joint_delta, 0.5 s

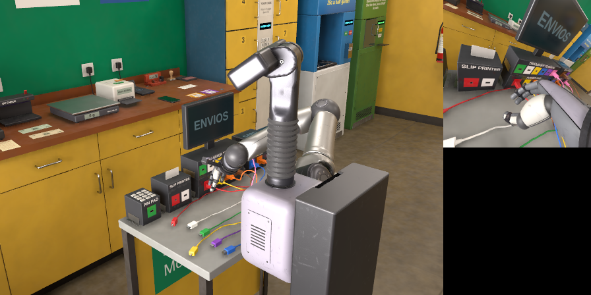R joints 149 59 24 134 53 63 -47, 473 -211 960, 31 23 -93, 68 -73 5, 26, tips 13 20 104, 20 59 105, 5 59 105, -8 34 55. Torso joints 742. Base. Camera -466 741 1617, 64 -68 -36, -73 -68 -1

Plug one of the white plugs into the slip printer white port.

R460505493491459332351501t500500500i500500500m500500500r500500501 B500500500
